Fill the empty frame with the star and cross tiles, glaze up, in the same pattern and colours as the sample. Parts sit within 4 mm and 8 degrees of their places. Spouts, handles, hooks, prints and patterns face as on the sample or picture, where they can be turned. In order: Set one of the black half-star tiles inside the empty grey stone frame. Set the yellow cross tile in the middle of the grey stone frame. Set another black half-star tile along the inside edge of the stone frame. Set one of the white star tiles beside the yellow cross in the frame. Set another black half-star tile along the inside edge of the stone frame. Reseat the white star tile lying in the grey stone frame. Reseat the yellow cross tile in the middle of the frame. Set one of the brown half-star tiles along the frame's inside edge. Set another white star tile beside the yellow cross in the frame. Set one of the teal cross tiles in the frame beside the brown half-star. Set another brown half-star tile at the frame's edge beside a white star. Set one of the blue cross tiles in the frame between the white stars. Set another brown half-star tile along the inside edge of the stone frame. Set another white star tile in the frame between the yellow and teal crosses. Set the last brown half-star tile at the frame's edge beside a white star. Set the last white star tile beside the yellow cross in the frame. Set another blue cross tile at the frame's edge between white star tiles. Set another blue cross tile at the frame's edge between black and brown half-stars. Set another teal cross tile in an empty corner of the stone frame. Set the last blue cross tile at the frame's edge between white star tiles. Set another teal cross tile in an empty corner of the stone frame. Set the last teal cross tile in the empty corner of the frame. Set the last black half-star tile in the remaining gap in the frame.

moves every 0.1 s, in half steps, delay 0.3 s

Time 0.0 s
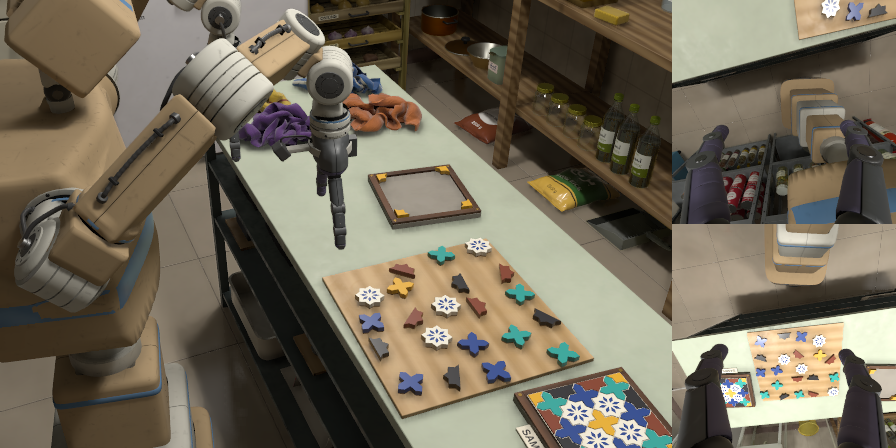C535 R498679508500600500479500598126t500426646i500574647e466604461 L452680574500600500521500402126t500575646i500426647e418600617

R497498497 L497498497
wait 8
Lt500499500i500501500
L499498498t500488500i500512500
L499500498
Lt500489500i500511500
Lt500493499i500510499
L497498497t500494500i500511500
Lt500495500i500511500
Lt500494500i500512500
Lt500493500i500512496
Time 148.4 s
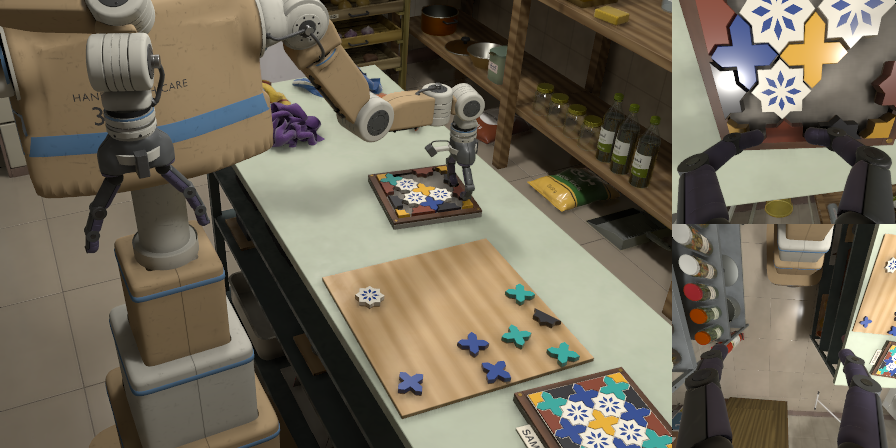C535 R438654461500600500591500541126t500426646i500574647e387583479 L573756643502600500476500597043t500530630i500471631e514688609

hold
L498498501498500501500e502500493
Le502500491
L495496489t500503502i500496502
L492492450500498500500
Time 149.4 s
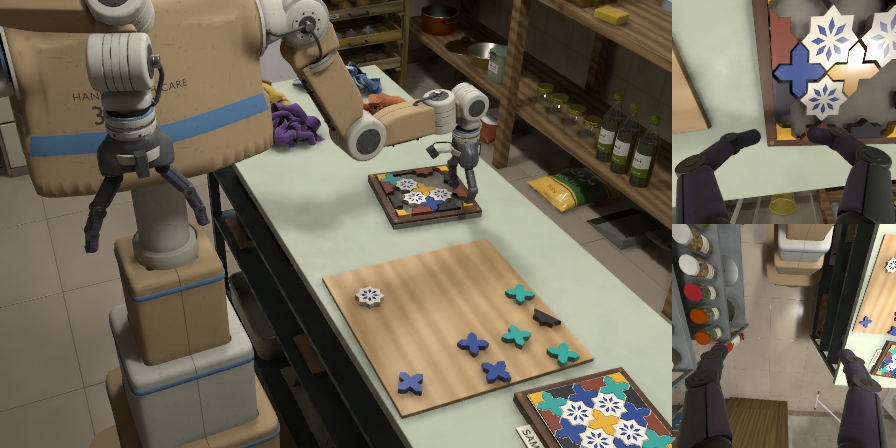C535 R438654461500600500591500541126t500426646i500574647e387583479 L572750627502600500475500597050t500533632i500467632e510694598

L468498407e462512482
L463498411498498501500
L458498414498496501500
L452496418498496501500
L444496424
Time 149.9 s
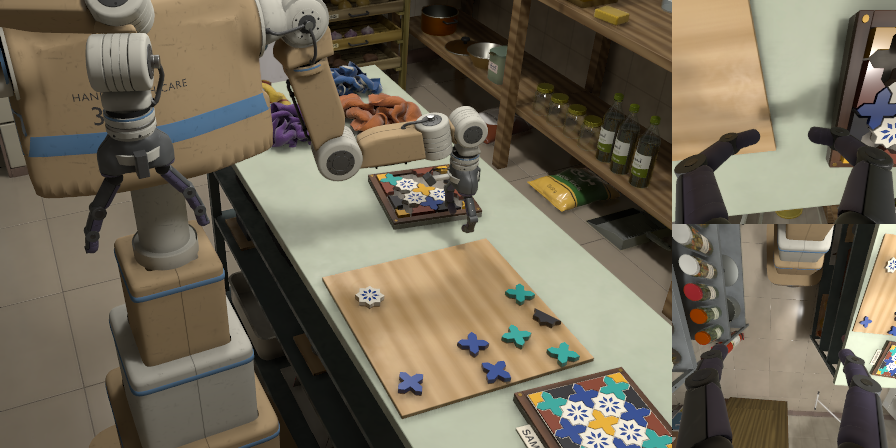C535 R438654461500600500591500541126t500426646i500574647e387583479 L566750600501600501472500596051t500534632i500467633e499698589

L438498428498498501500
L430498428498496501500
L426498433
L420498437499498502500
L417498440499496502500
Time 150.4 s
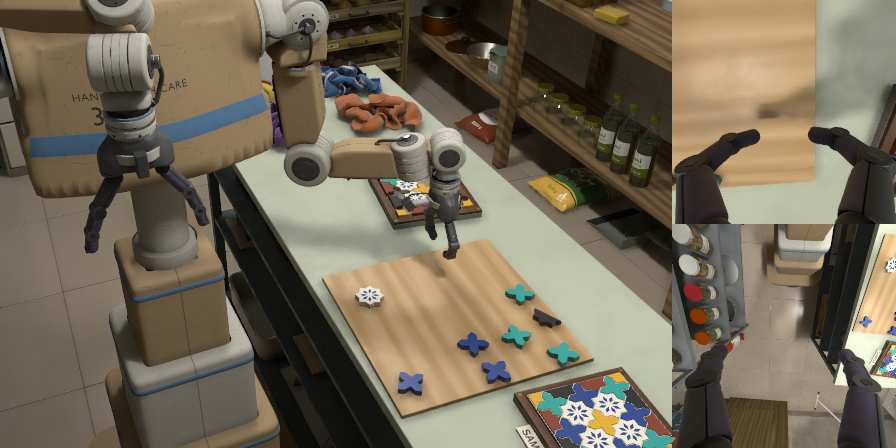C535 R438654461500600500591500541126t500426646i500574647e387583479 L553750577501600501470500595051t500534632i500467633e485700588

L413500441
L412504445498498501500
L426512456498498501500
L441518467
L463520479
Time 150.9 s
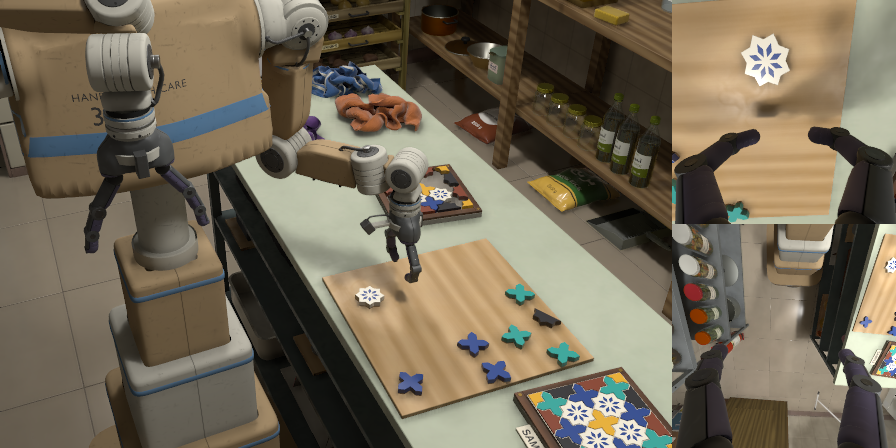C535 R438654461500600500591500541126t500426646i500574647e387583480 L531750559501600501467500594051t500534632i500467633e473699594

L478518487498498501500
L488514495
L496510501
L499504502
L498502501
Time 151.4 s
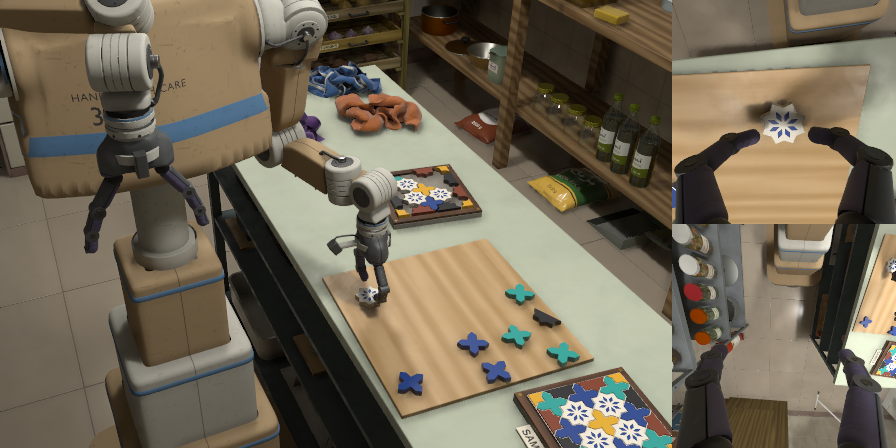C535 R438654461500600500591500541126t500426646i500574647e387583480 L517755550501600500465500594051t500534632i500467633e471698600

hold
hold
hold
L501502502
L501508502500502500500t500495498i500505498
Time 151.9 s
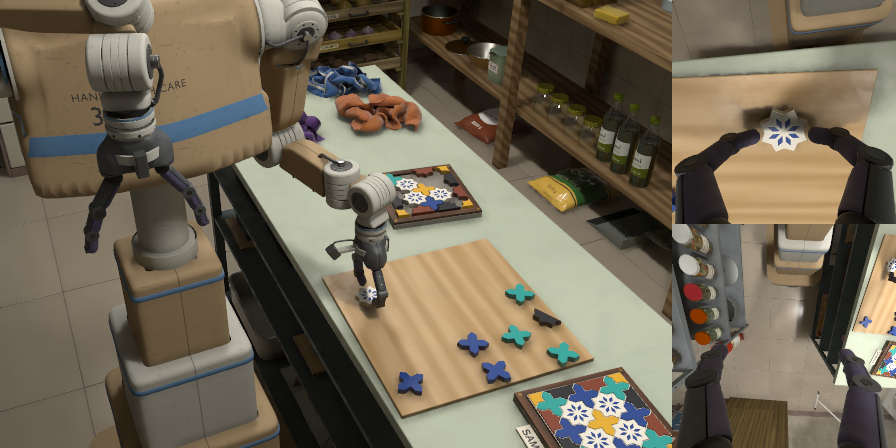C535 R438654461500600500591500541126t500426646i500574647e387583480 L517757550500600500465500594051t500534632i500467633e470698600

L500506500
L500502500
Lt500496500i500506500
L499498502i500501500
Lt500495499i500504498
L499496502t500492498i500508497
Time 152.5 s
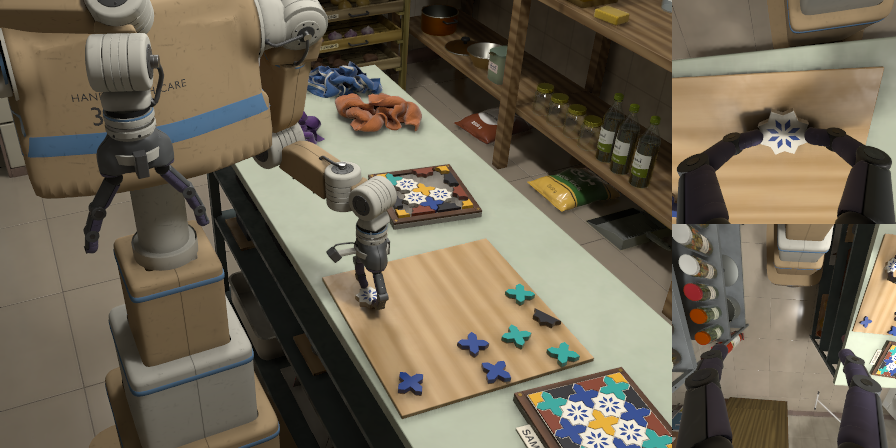C535 R438654461500600500591500541126t500426646i500574647e387583480 L517759550500600500466500594042t500529630i500471631e470698599

L498492501t500492497i500512495
L498486501
L501476504500498500500
L507468509
L519464517500494500500
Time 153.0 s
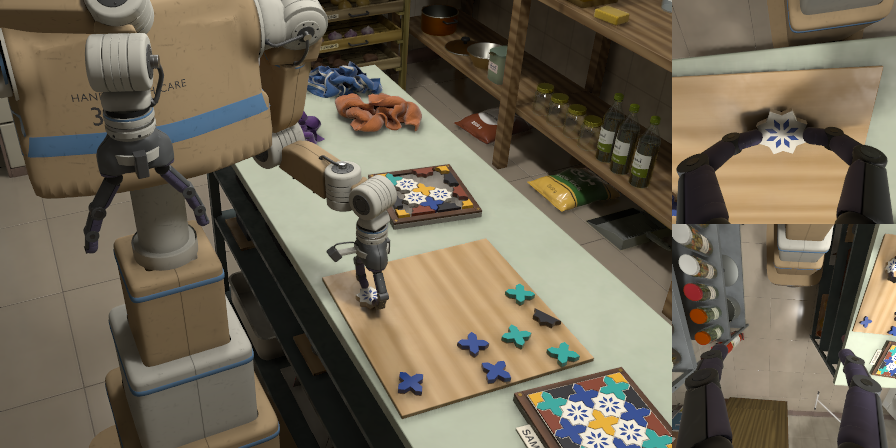C535 R438654461500600500591500541126t500426646i500574647e387583480 L517759550500600500466500594042t500528631i500470631e470698599

L535464530500488500500
L558470544500482500500
L574474558502478499500
L578482565502476499500
L577490568502476499500
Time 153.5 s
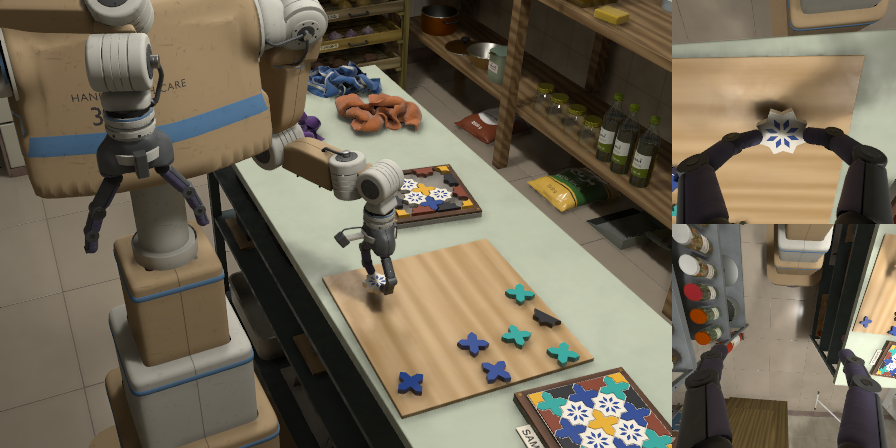C535 R438654461500600500591500541126t500426646i500574647e387583480 L522751554500600499461501592042t500528631i500470631e470698598

L572494571502476499500
L568494574501474498500
L565496576501474498500
L557496578502476499500
L549496580502476499500
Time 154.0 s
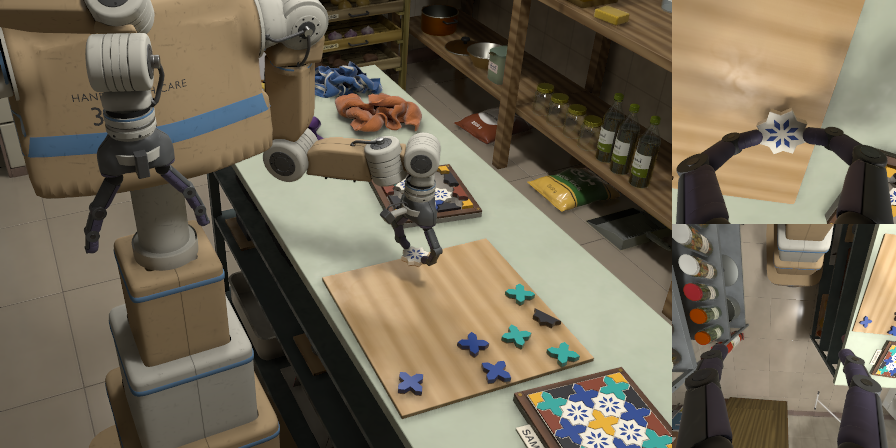C535 R438654461500600500591500541126t500426646i500574647e387583480 L542748571499600500442500581042t500528631i500470631e479700591

L541498582501474498500
L536496585501474498500
L529496590502476499500
L518496588502476499500
L513496592502476499500
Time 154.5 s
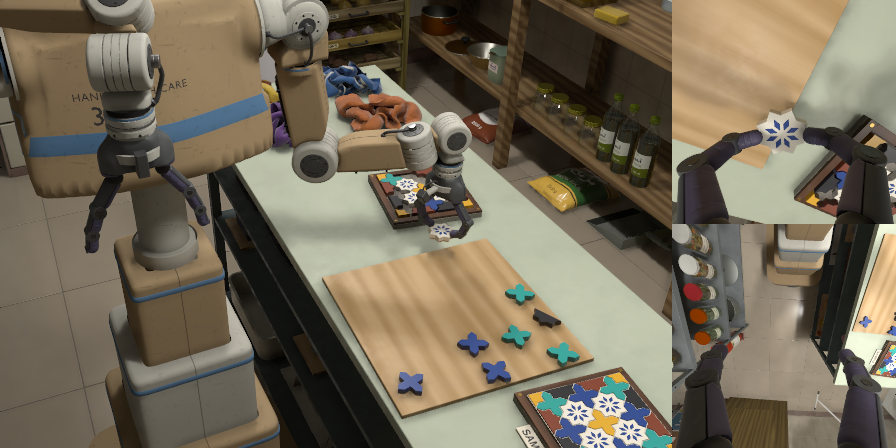C535 R438654461500600500591500541126t500426646i500574647e387583479 L557748592500600499424500565042t500528631i500470631e491699590

L505496594502476499500
L500496598502474499500
L494496599502476499500
L490496600502476499500
L485496602502476499500
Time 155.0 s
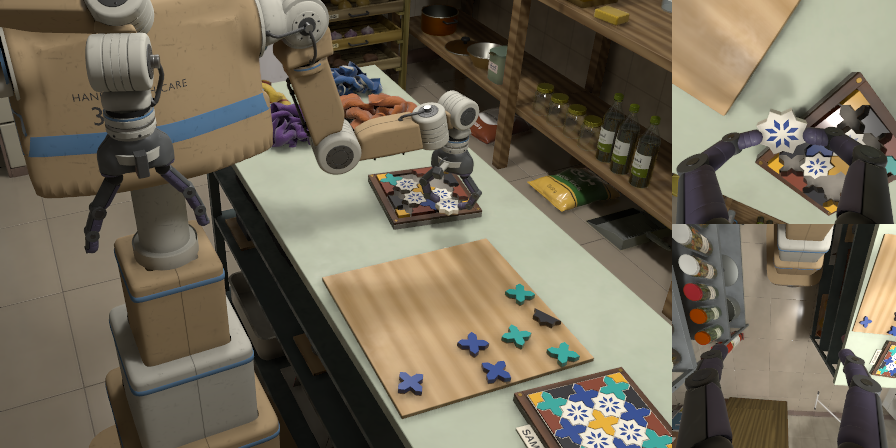C535 R438654461500600500591500541126t500426646i500574647e387583479 L563748617500600499411500546042t500528631i500470631e500697595

L484498598502476499500
L483508588502478499500
L484516571502484499500
L488520547502490499500
L493518529502494499500
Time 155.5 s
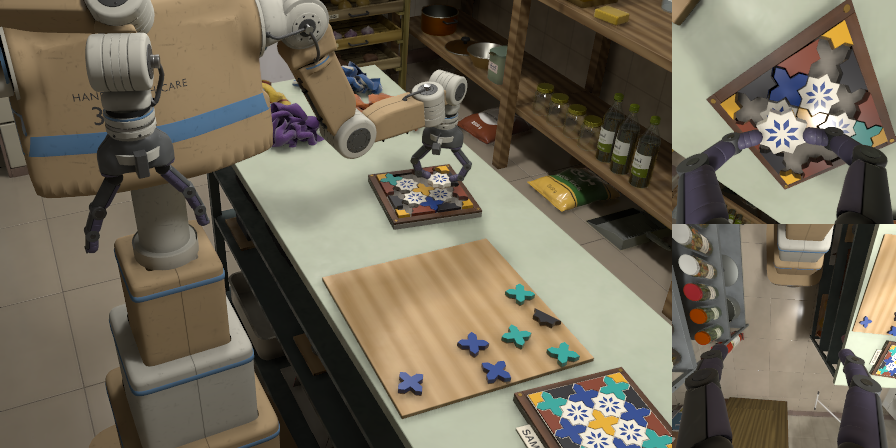C535 R438654461500600500591500541126t500426646i500574647e387583479 L560748644500600499403500524042t500528631i500470631e506693605

L495512512
L497506503
L498504501
L498502501
hold
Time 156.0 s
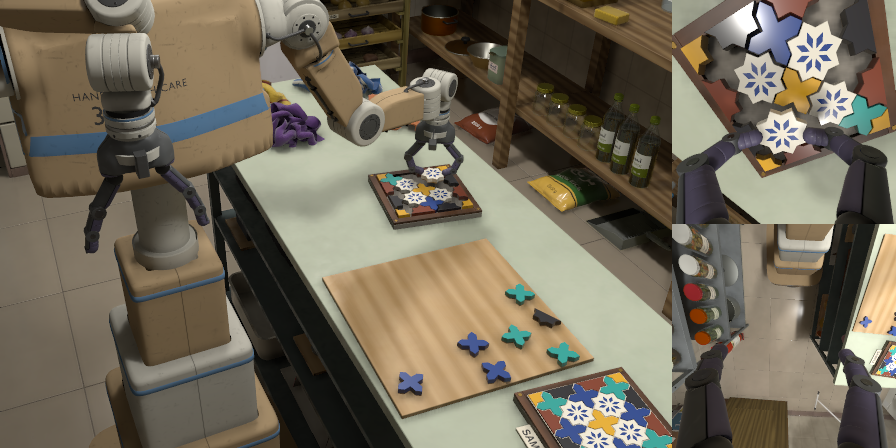C535 R438654461500600500591500541126t500426646i500574647e387583479 L558753656500600499401500515042t500528631i500470631e510690609

hold
hold
L494498500
L492498500500498500500
L494502500
L498504501
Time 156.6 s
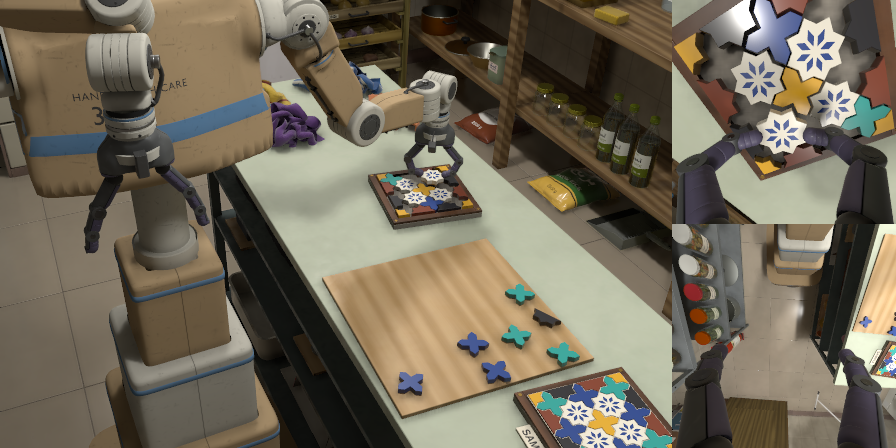C535 R438654461500600500591500541126t500426646i500574647e387583479 L558754656500600500401500515042t500528631i500470631e510690609

L498508501
L498510501
L498506501t500492496i500512496
L498502501
L496500501
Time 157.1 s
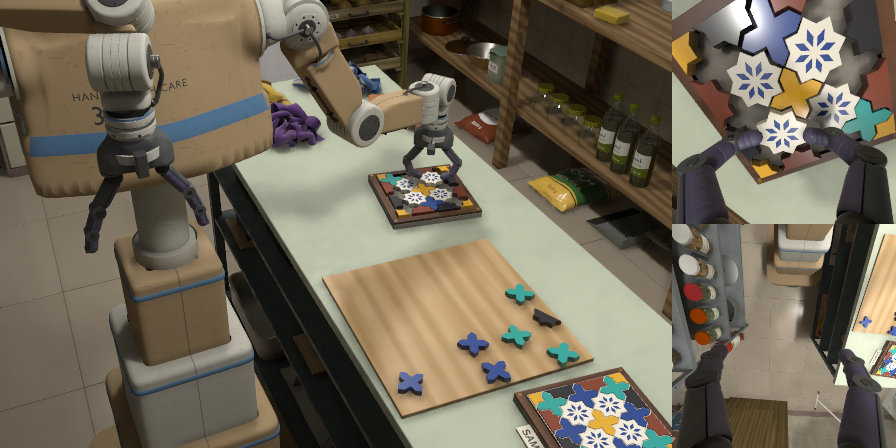C535 R438654461500600500591500541126t500426646i500574647e387583479 L558756655500600500401500514042t500528631i500470631e510691608

hold
hold
hold
L498498501t500496498i500506498
L498500501t500500501i500501500
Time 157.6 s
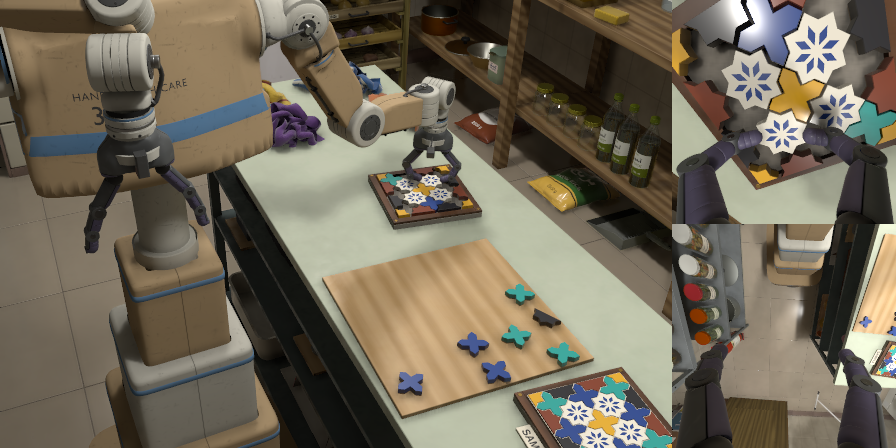C535 R438654461500600500591500541126t500426646i500574647e387583479 L558758655500600500401500514042t500528630i500469631e510691608

L498498501t500502500i500498500
L498494501t500504500i500496502
L498492501
L498488501t500503500i500499500
L498480499500502500500t500502500
L496474495
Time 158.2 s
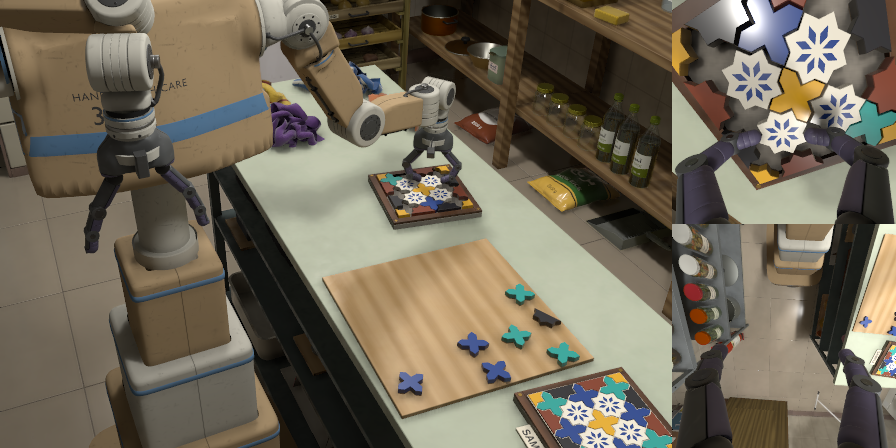C535 R438654461500600500591500541126t500426646i500574647e387583479 L558757655500600500401500514047t500530631i500467632e510691608

L496470478500506500500
L498470457500512500500t500496500i500505499
L499480428500520500500
L499490405498526501500t500496499
L499496392498530501500t500497499i500501499
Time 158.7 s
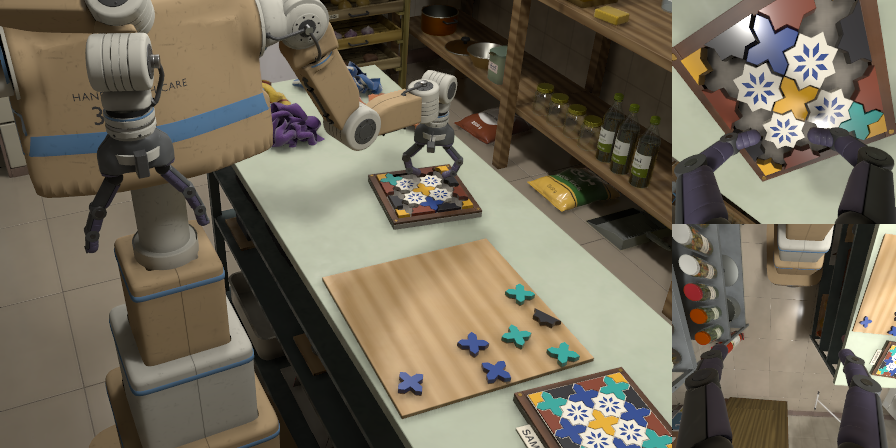C535 R438654461500600500591500541126t500426646i500574647e387583479 L558752652500600500402500518049t500533631i500467632e508692607

L500498394498528501500i500502500
L498498395498528499500t500499500
L495498393498530499500i500501500
L494498396498528501500
L494496396498528501500e479506485
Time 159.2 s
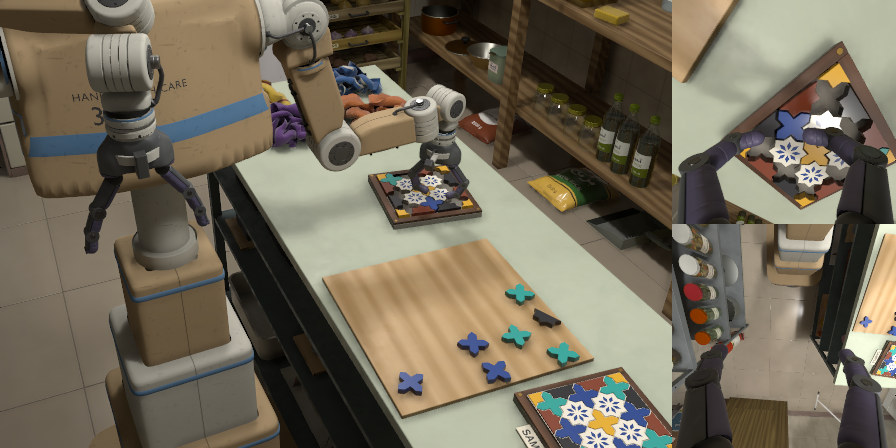C535 R438654461500600500591500541126t500426646i500574647e387583479 L558750625500600501409500542039t500527630i500472631e498697597

L492496396498528501500
L490498397498528501500
L490498395498530499500
L488496396498530499500
L486496396498528501500
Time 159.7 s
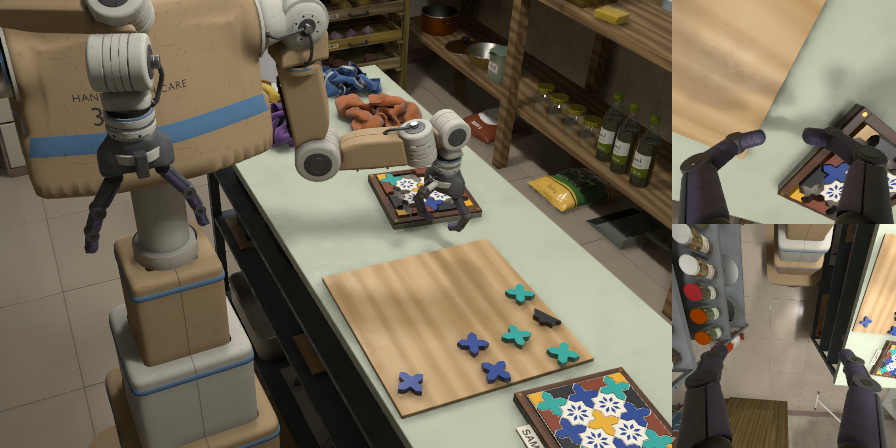C535 R438654461500600500591500541126t500426646i500574647e387583480 L557750596500600501424499564038t500527630i500473631e491700592

L484498399500528500500
L482498397499530498500
L479496400498528499500
L477496401498528501500
L476496397498528501500
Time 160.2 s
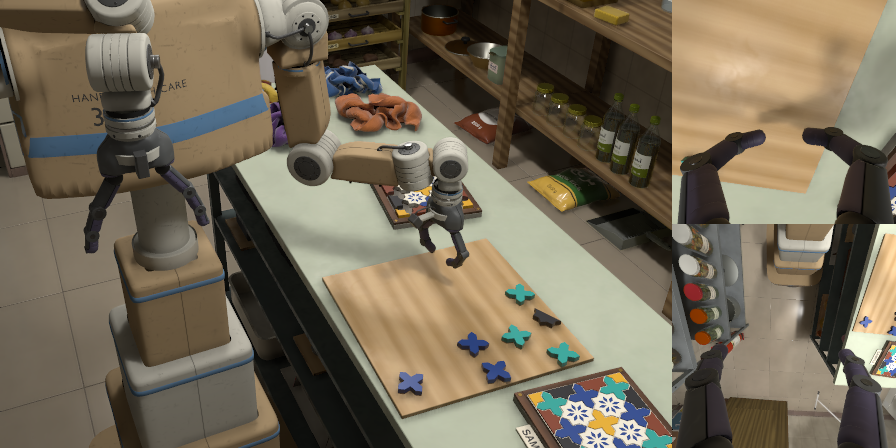C535 R438654461500600500591500541126t500426646i500574647e387583480 L553750567500600501444499583038t500527630i500473631e489700588

L475496401498528501500
L472496400498528501500
L471496396498530501500
L470496398498530501500
L468496401498528501500
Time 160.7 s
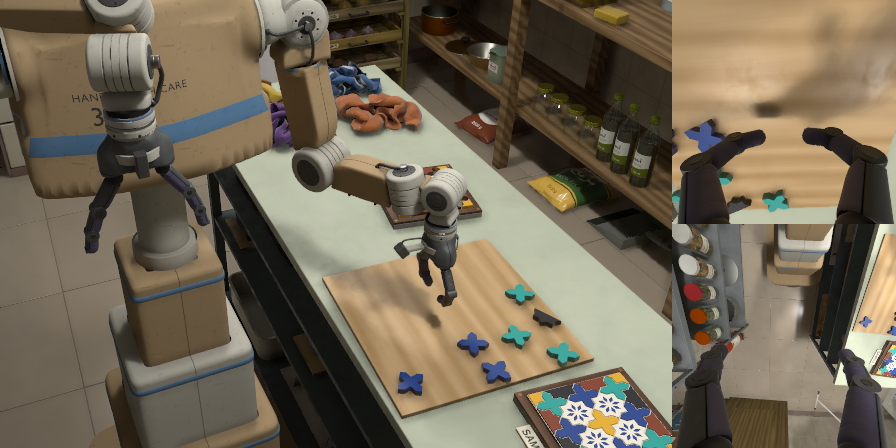C535 R438654461500600500591500541126t500426646i500574647e387583480 L547750539500600501468499595038t500527630i500473631e493699581

L466498399498528501500
L466500399498528501500
L467504403498528501500
L468512415498526501500
L474518435498520499500
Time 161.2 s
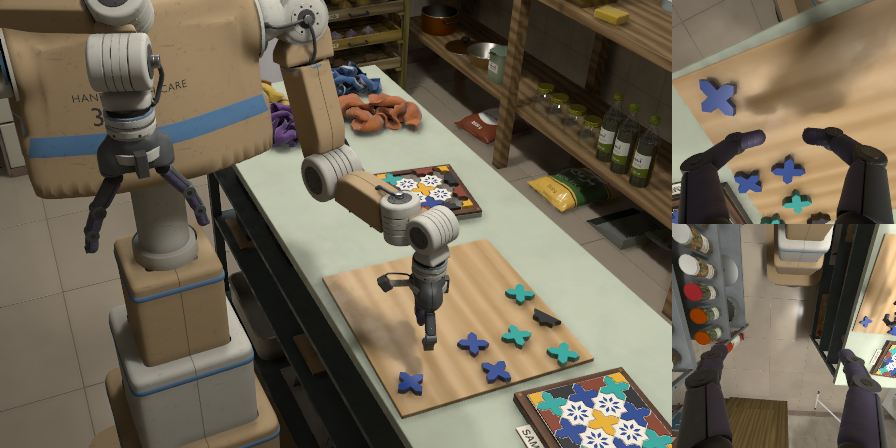C535 R438654461500600500591500541126t500426646i500574647e387583480 L539751511500600501495499600038t500527630i500473631e498696567

L482518457498512499500
L490516478498506501500
L495512489
L498508499
L498504501
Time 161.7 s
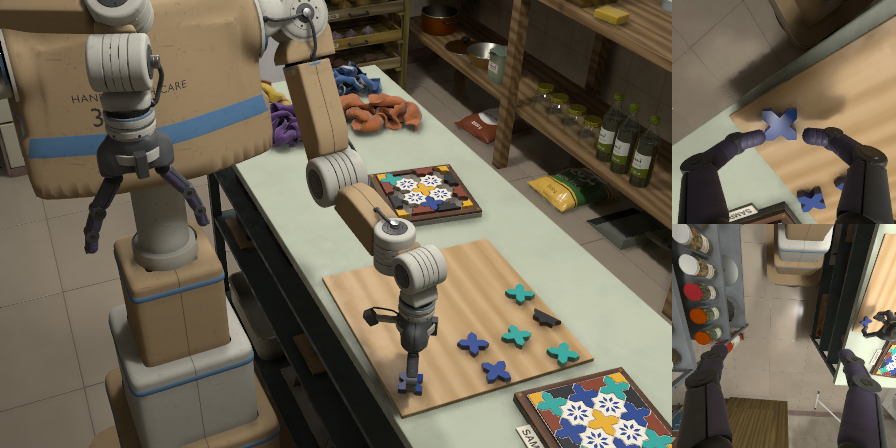C535 R438654461500600500591500541126t500426646i500574647e387583480 L533755493500600501513499599038t500527630i500473631e500690553

hold
hold
hold
L499502504
L500506506t500495500i500505500
L499506504
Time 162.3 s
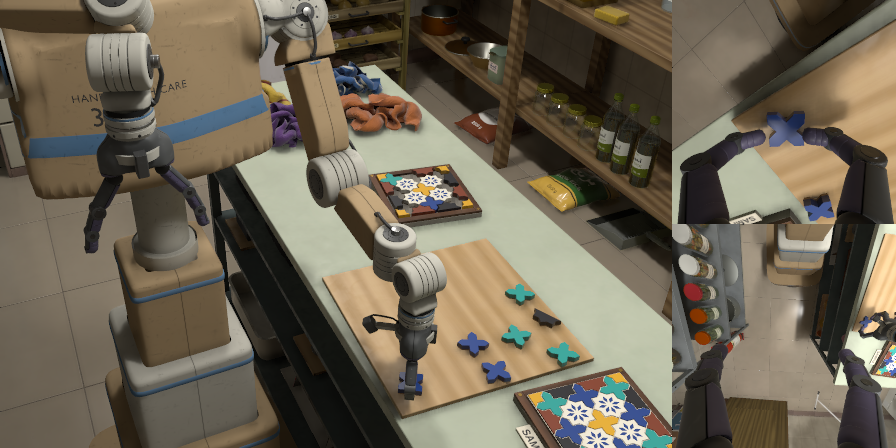C535 R438654461500600500591500541126t500426646i500574647e387583480 L533758491500600500514500599038t500527630i500473631e500689551

Li500505500
Lt500498500i500505500
Lt500498500i500505500
Lt500498500i500505500
Lt500501499i500502499
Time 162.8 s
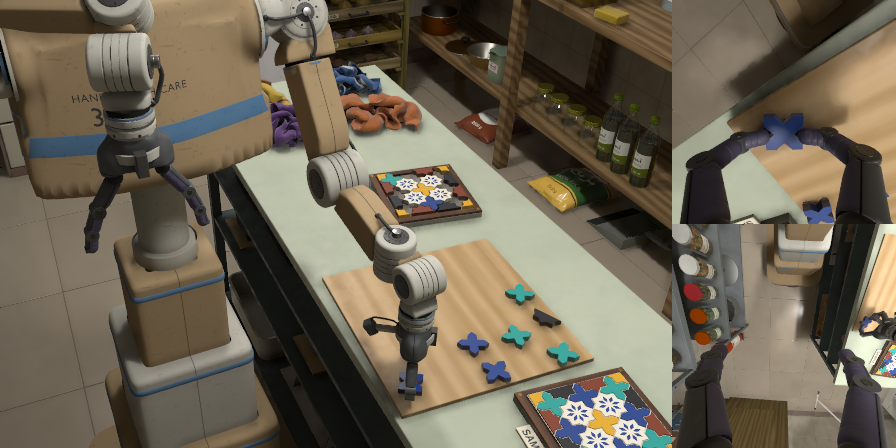C535 R438654461500600500591500541126t500426646i500574647e387583480 L533759492500600500514500599029t500523630i500478631e500689551

L497492503t500498498i500506497
L497484503t500496497i500509495
L499474504
L501468510t500493497i500510495
L506464528500502500500i500510496
L513466548500504500500
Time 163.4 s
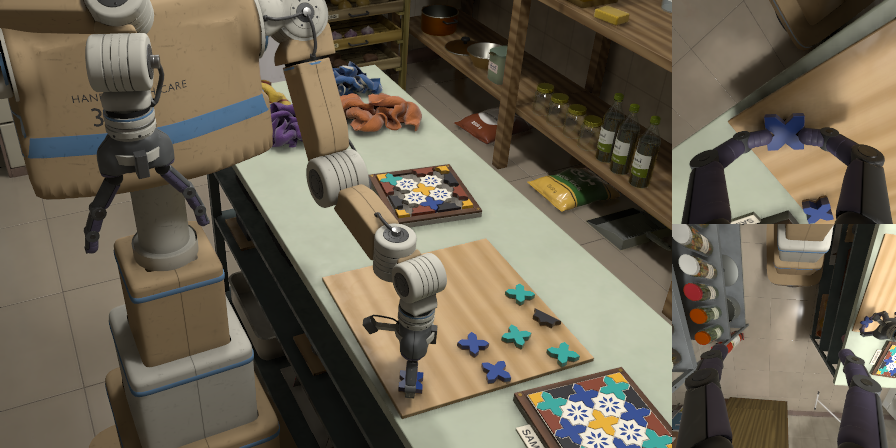C535 R438654461500600500591500541126t500426646i500574647e387583480 L533758492500600500514500599027t500523630i500480631e500689551

L524468572500506500500
L529474590500506500500
L532482599502506499500
L532490599502506499500
L530494600502506499500
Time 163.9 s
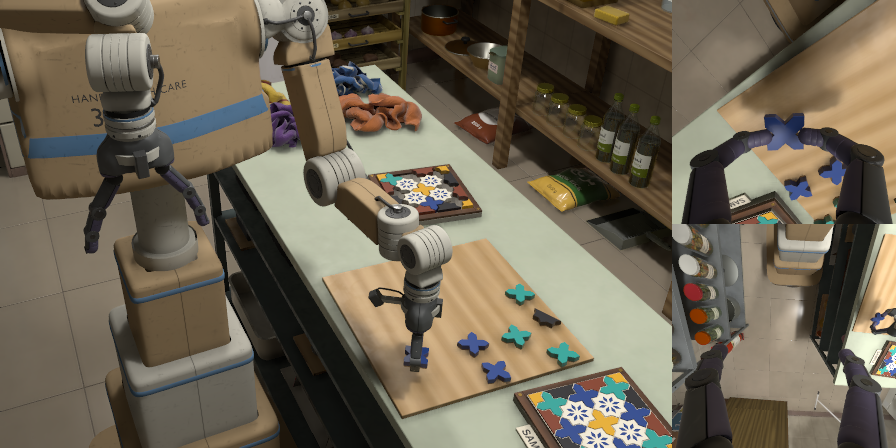C535 R438654461500600500591500541126t500426646i500574647e387583480 L537750502500600499516501599027t500523630i500480631e499694559

L527496598502508499500
L527498598502508499500
L525498599500506500500
L523498597500506500500
L518498597502506499500
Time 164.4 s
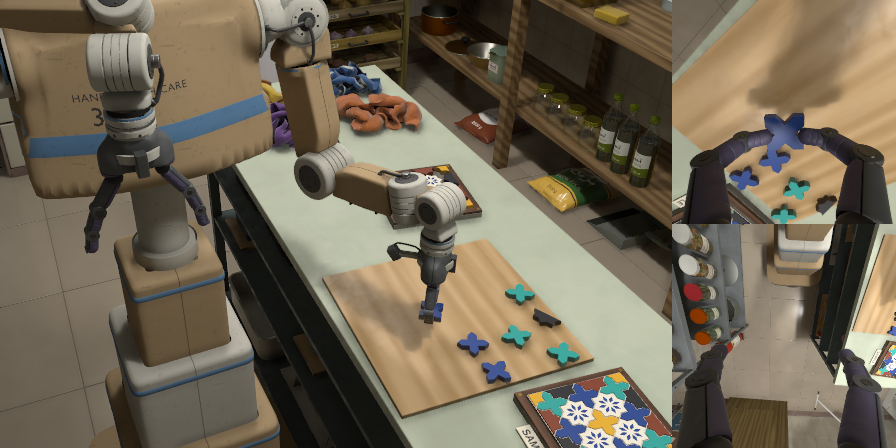C535 R438654461500600500591500541126t500426646i500574647e387583480 L545747529500600500523500597027t500523630i500480631e494698573

L518496601502508499500
L517496599502508499500
L515498600502506499500e498500521
L511498599502506499500
L507496602502506499500
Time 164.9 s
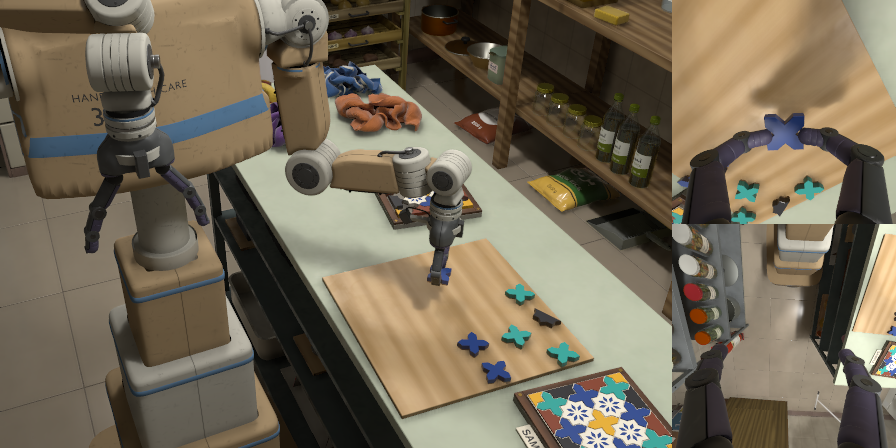C535 R438654461500600500591500541126t500426646i500574647e387583480 L552747556500600499529501596027t500523630i500480631e489700579

L506496602502506499500
L505498600502508499500
L503498599502508499500
L499496602502506499500
L497496601502506499500
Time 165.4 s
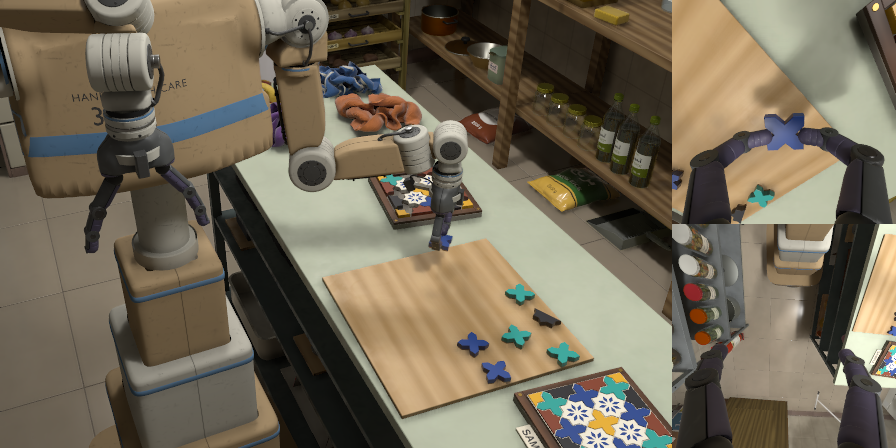C535 R438654461500600500591500541126t500426646i500574647e387583479 L555747584500600499535501594027t500523630i500480631e488700582

L493498604502508499500
L492498600502508499500
L490496600502506499500
L487496603502506499500
L487496601502506499500
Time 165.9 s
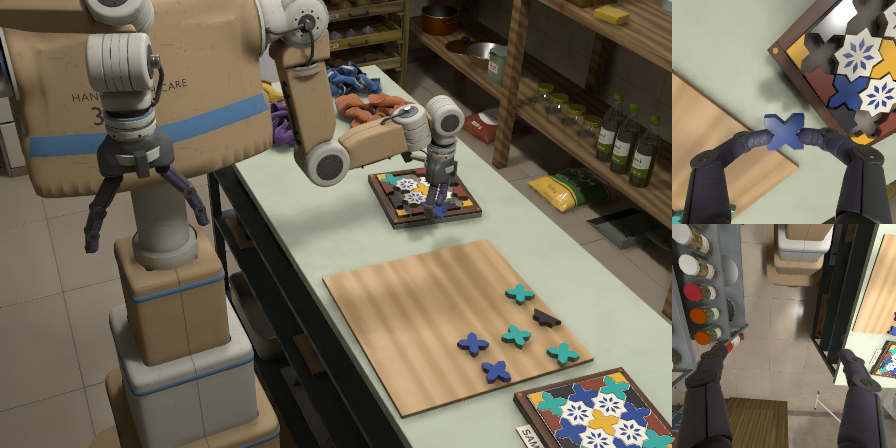C535 R438654461500600500591500541126t500426646i500574647e387583479 L555748611500600499541501591027t500523630i500480631e493699586

L485496602502506499500
L483496604502508499500
L484498598502508499500
L486508585
L488516568502504499500
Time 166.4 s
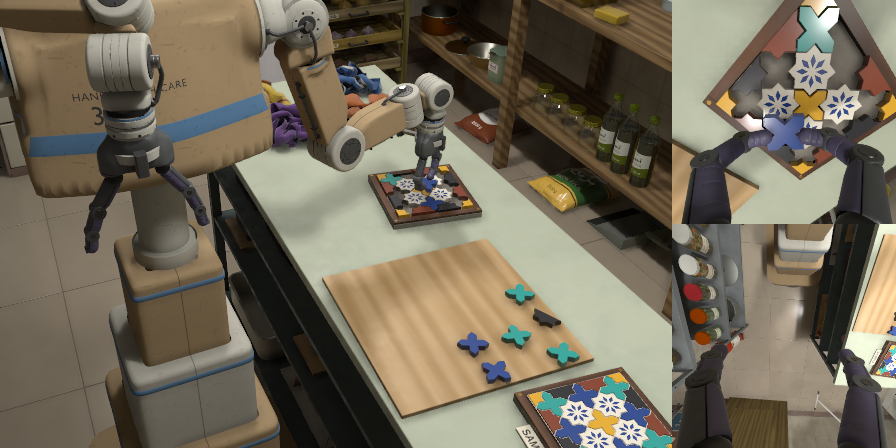C535 R438654461500600500591500541126t500426646i500574647e387583479 L552748639500600499547501588027t500523630i500480631e501697597

L491518548
L493518529
L495514512
L497508503
L496504501
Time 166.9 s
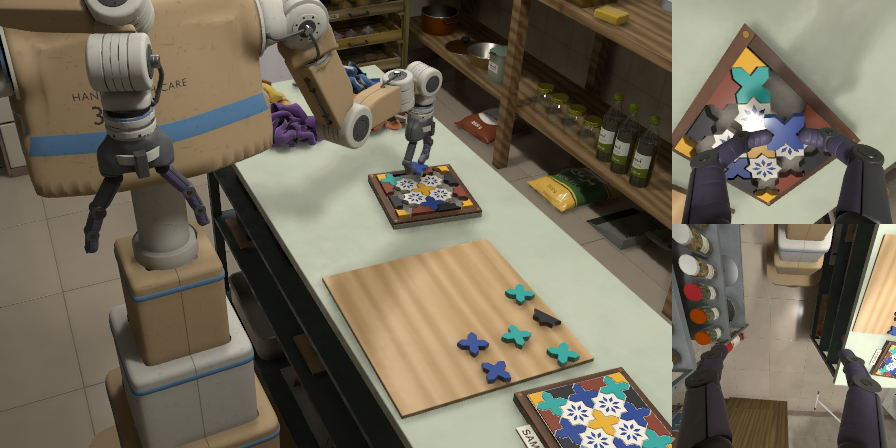C535 R438654461500600500591500541126t500426646i500574647e387583479 L549751660500600499551500586027t500523630i500480631e504692610

L498502501
hold
hold
hold
L498500499500502500500
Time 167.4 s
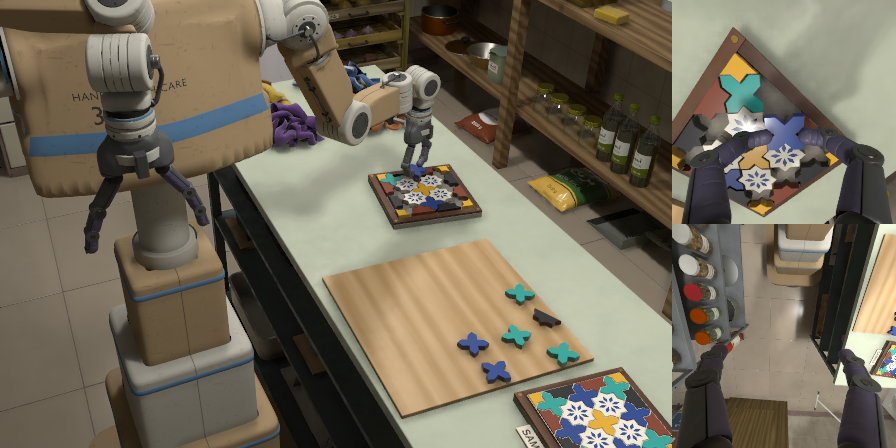C535 R438654461500600500591500541126t500426646i500574647e387583479 L549754661500600500551500586027t500523630i500480631e504692611

L497504497
L497508497
L498508499
L496506501
hold
L498500501
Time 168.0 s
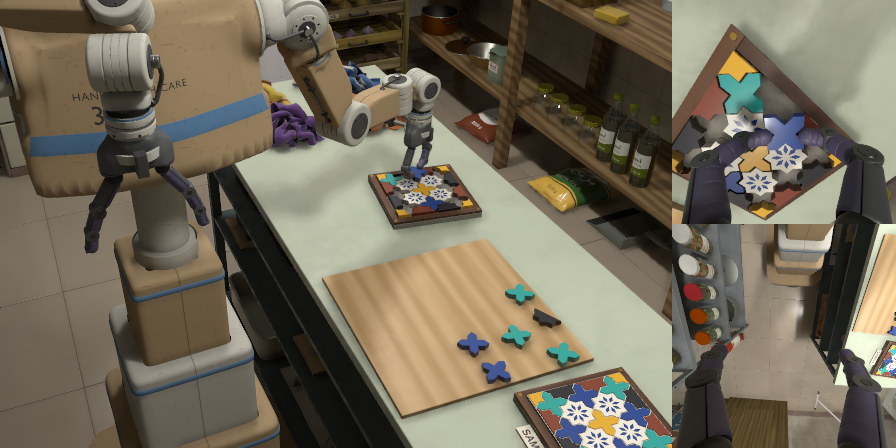C535 R438654461500600500591500541126t500426646i500574647e387583479 L549756661500600500552500585027t500523630i500480631e503692611

L498498501
hold
hold
L498498501t500495498i500508496
L498500501t500498500i500503499
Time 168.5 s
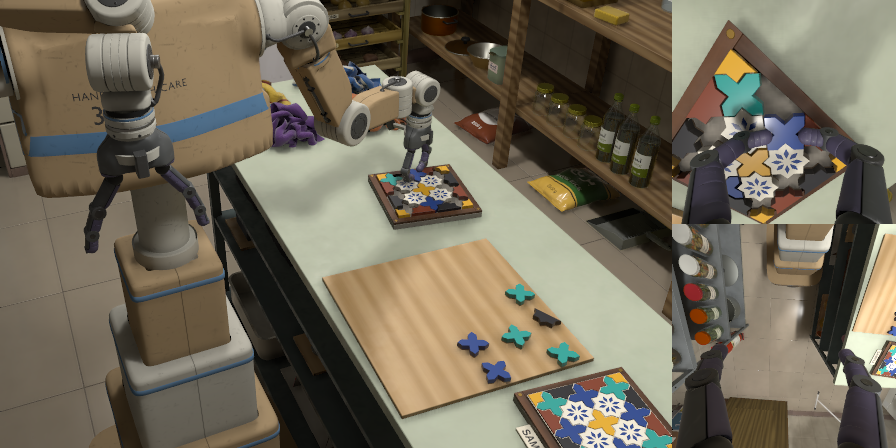C535 R438654461500600500591500541126t500426646i500574647e387583479 L549757661500600500552500585027t500523630i500480631e503692611

L498498501t500501500i500499500
L498496501t500503500i500496500
L498494501t500505500i500495500
L498488501t500503500i500495500
L498480499t500501500
L498474494t500499500
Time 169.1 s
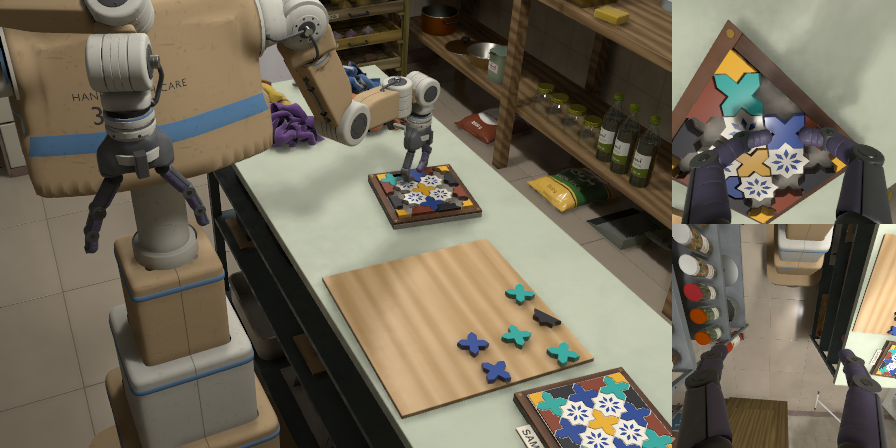C535 R438654461500600500591500541126t500426646i500574647e387583479 L549757661500600500552500585028t500524630i500479631e503692611

L500470477
L503472458500502500500t500501500i500498500
L505482428500504500500
L507492405498506501500
L508498394498506501500
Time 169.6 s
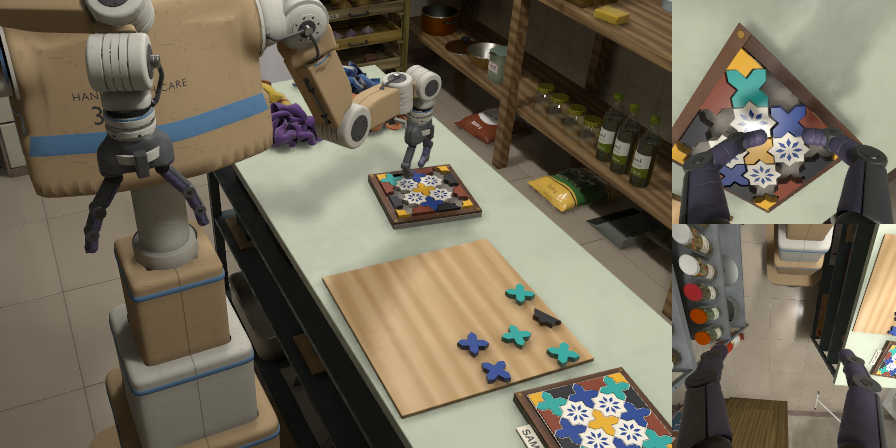C535 R438654461500600500591500541126t500426646i500574647e387583479 L549752658500600500552500586035t500526630i500475631e503693609

L509498396498506501500
L510498393498506501500
L508498394498506499500
L509498396498506499500
L510498393498506501500
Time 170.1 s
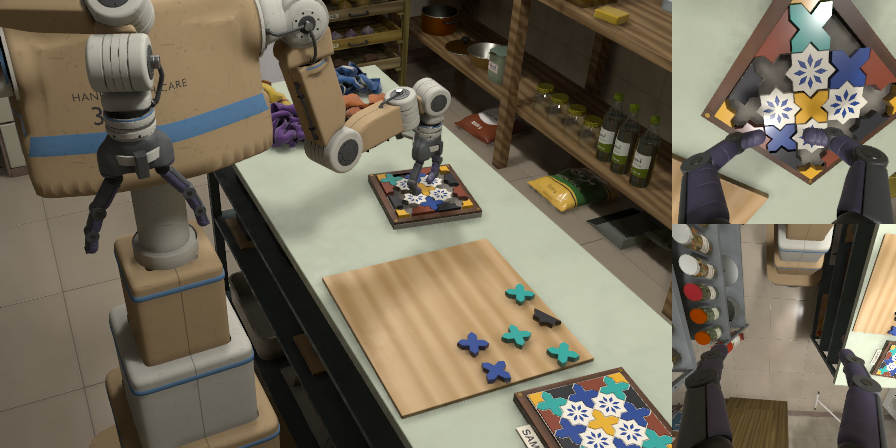C535 R438654461500600500591500541126t500426646i500574647e387583479 L552750633500600501556499583038t500528630i500473631e498698593

L508498394498506501500
L509498396498506501500
L509498396498506501500
L508496394498506499500
L509496396498506499500
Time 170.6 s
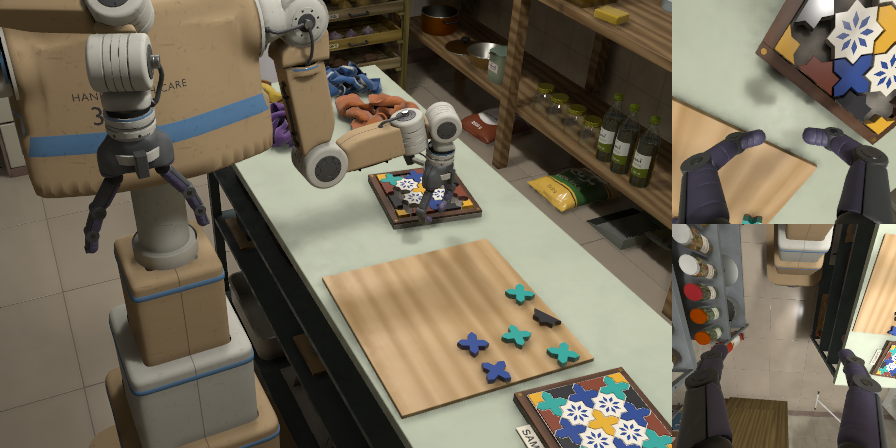C535 R438654461500600500591500541126t500426646i500574647e387583479 L555750604500600501561500580038t500528630i500473631e491700583

L509498398498506501500
L509498398500506500500
L509496396499506498500
L509496396498506499500
L510496393498506501500
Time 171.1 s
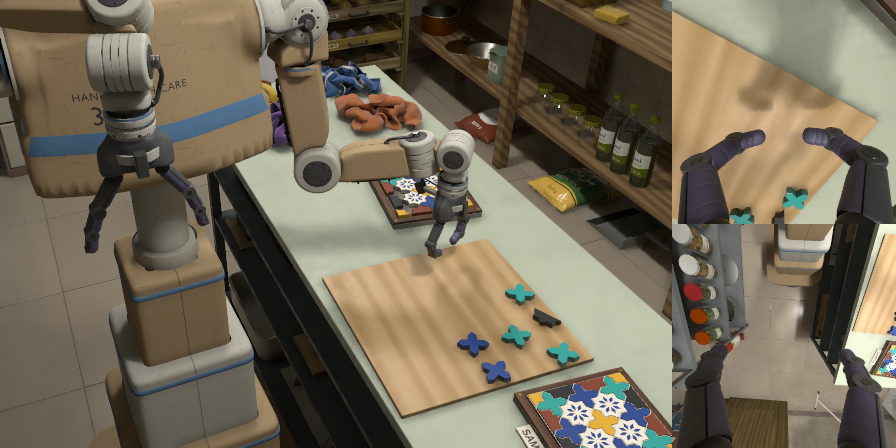C535 R438654461500600500591500541126t500426646i500574647e387583479 L558750574500600500565500576038t500528630i500473631e491699580

L510496395498506501500
L509498398498506499500
L509500396498506499500
L509504396498506501500
L507512413498504501500
